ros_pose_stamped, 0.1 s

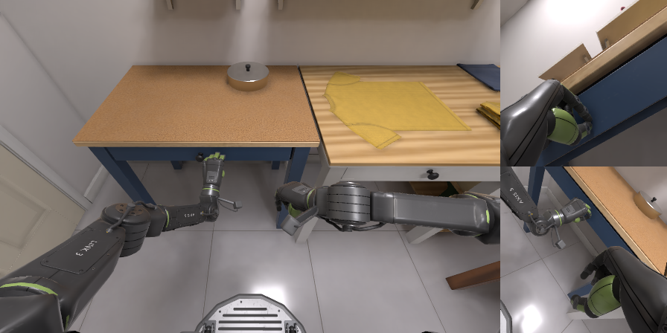R 354 -90 803, -4 7 -100, 89 46 0, 18, tips 15 24 124, 15 70 125, 6 43 74, -10 40 66, -22 39 60. L 645 108 709, 94 -9 -33, -32 3 -95, 0, tips 13 -37 123, 19 -47 123, 6 -44 69, -10 -41 61, -22 -40 55. Base. Head 0 50. Camera 97 0 1309, 64 0 -77, 0 -100 0
right_pose: {position: {x: 0.3543, y: -0.0904, z: 0.8030}, orientation: {x: -0.519, y: -0.854, z: -0.022, w: 0.036}}
right_gripper: {position: 0.0177}
right_thumb: {thumb_x: 0.0154, thumb_y: 0.0237, thumb_z: 0.1244}
right_index: {index_x: 0.0152, index_y: 0.0697, index_z: 0.1252}
right_middle: {middle_x: 0.0061, middle_y: 0.0433, middle_z: 0.0742}
right_ring: {ring_x: -0.0101, ring_y: 0.0403, ring_z: 0.0659}
right_little: {little_x: -0.0217, little_y: 0.0394, little_z: 0.0596}
left_pose: {position: {x: 0.6451, y: 0.1080, z: 0.7091}, orientation: {x: -0.546, y: 0.604, z: -0.430, w: 0.390}}
left_gripper: {position: 0.0000}
left_thumb: {thumb_x: 0.0129, thumb_y: -0.0370, thumb_z: 0.1233}
left_index: {index_x: 0.0193, index_y: -0.0468, index_z: 0.1226}
left_middle: {middle_x: 0.0061, middle_y: -0.0439, middle_z: 0.0686}
left_ring: {ring_x: -0.0095, ring_y: -0.0413, ring_z: 0.0608}
left_little: {little_x: -0.0217, little_y: -0.0404, little_z: 0.0554}
base: {forward: 0.0000, left: 0.0000, turn_left: 0.000}
head: {pan: 0.001, tilt: 0.873}

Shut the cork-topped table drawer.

right_pose: {position: {x: 0.3546, y: -0.0904, z: 0.8029}, orientation: {x: -0.518, y: -0.854, z: -0.021, w: 0.036}}
right_gripper: {position: 0.0176}
right_thumb: {thumb_x: 0.0154, thumb_y: 0.0238, thumb_z: 0.1244}
right_index: {index_x: 0.0153, index_y: 0.0698, index_z: 0.1251}
right_middle: {middle_x: 0.0062, middle_y: 0.0435, middle_z: 0.0736}
right_ring: {ring_x: -0.0102, ring_y: 0.0411, ring_z: 0.0653}
right_little: {little_x: -0.0212, little_y: 0.0397, little_z: 0.0589}
left_pose: {position: {x: 0.6538, y: 0.1077, z: 0.7100}, orientation: {x: -0.547, y: 0.601, z: -0.430, w: 0.393}}
left_thumb: {thumb_x: 0.0129, thumb_y: -0.0390, thumb_z: 0.1222}
left_index: {index_x: 0.0192, index_y: -0.0531, index_z: 0.1253}
left_middle: {middle_x: 0.0060, middle_y: -0.0438, middle_z: 0.0692}
left_ring: {ring_x: -0.0096, ring_y: -0.0414, ring_z: 0.0606}
left_little: {little_x: -0.0215, little_y: -0.0404, little_z: 0.0554}
